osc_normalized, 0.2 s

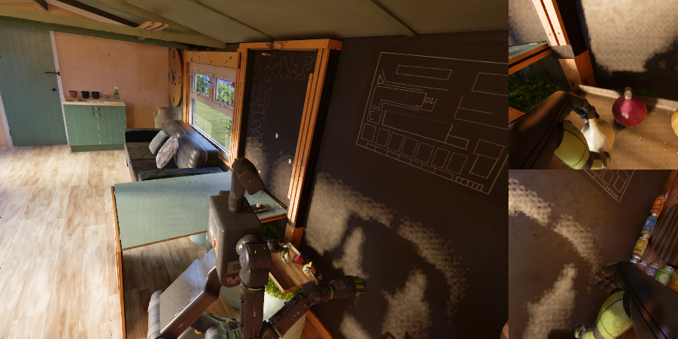R 488 -282 930, 77 7 -63, 63 -19 75, 70, tips 15 4 124, 21 89 125, 4 90 125, -12 90 122, -28 92 108. L 491 270 633, 43 -13 -89, -56 -82 -15, 50, tips 15 -10 125, 24 -75 126, 6 -75 125, -10 -40 58, -21 -40 53. Base. Camera -279 -902 1761, 35 86 -37, 94 -33 11

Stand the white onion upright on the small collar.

[0.000, 0.000, 0.000, 0.000, 0.000, 0.000, -0.45, 0.000, 0.000, 0.000, 0.000, 0.000, 0.000, 0.000, 0.000, 0.000, 0.000, 0.000, 0.000, 0.000, 0.000, 0.000, 0.000, 0.021, 0.189, 0.000, 0.000, 0.000, 0.26, 0.000, 0.000, 0.000, 0.000, 0.000, 0.000, 0.000, 0.000, 0.000, 0.000, 0.000, 0.000, 0.000, 0.000, 0.000, 0.000, 0.000, 0.000]
